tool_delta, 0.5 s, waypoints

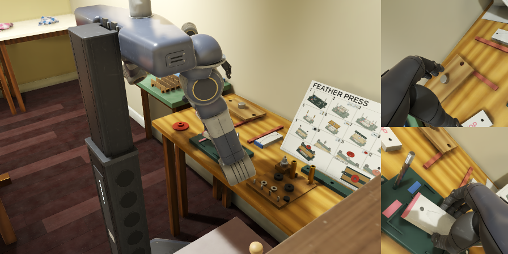R 88 725 1163, 1 100 0, 71 0 70, 42, tips 15 18 124, 21 75 125, 4 75 125, -12 74 122, -28 71 109. L 97 568 1394, 0 100 0, -97 0 -26, 96, tips 15 12 123, 21 -106 124, 4 -106 125, -13 -107 122, -28 -104 102. Base. Camera 807, -2 51 86, 100 3 0

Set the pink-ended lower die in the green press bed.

R508486526500500512485t500521495i500488498m500493499r500496499l500500500 L500500500501499501500 B500500500
